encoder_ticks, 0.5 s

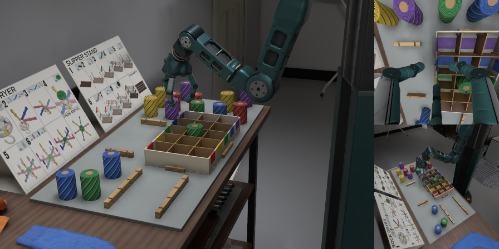R joints 24 11 115 -17 -84 -160, 440 -203 143, 6 -6 -100, -65 75 -8, 59, tips 0 -38 152, 33 19 153, -33 19 152. Torso joints 718. Base. Camera 341 1418 729, 4 -92 -39, -100 -3 -2
2327,2169,3359,1857,1090,226,59,0,-38,152,33,19,153,-33,19,152,718,0,0,2048

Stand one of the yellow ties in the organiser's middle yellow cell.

2412,2341,3054,1860,1228,242,59,0,-38,152,33,19,152,-32,18,152,718,0,0,2048
